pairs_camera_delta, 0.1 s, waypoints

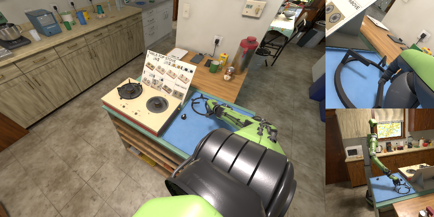R 314 7 958, -1 40 92, -4 -92 40, 34, tips 15 13 124, 16 79 126, 6 45 63, -11 43 56. Base. Head -45 50. Camera 1630, 0 -64 -77

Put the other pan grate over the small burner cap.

position x=+1 y=-15 z=-13 rotation rx=+0.0 ry=-0.2 rz=-0.3 grip=-15 thumb thumb_x=+2 thumb_y=+26 thumb_z=-4 index index_x=+2 index_y=-26 index_z=-5 middle middle_x=+0 middle_y=+0 middle_z=+0 ring ring_x=+0 ring_y=+0 ring_z=+0 | base forward=+0 left=+0 turn_left=+0.0
